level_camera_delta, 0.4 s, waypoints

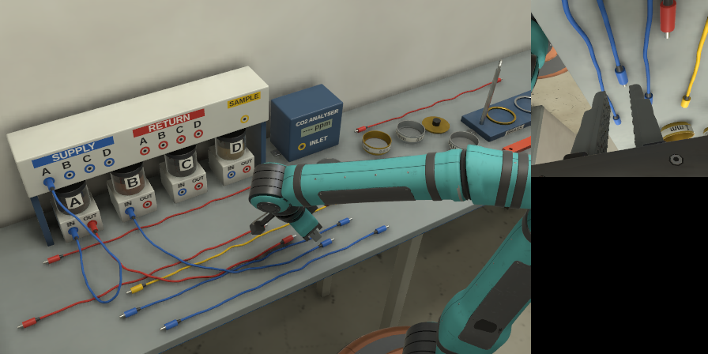R 112 981 906, 43 86 27, -53 0 85, 20. Camera 1056, 0 67 74, 100 -1 0

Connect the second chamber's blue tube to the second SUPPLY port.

R535559522
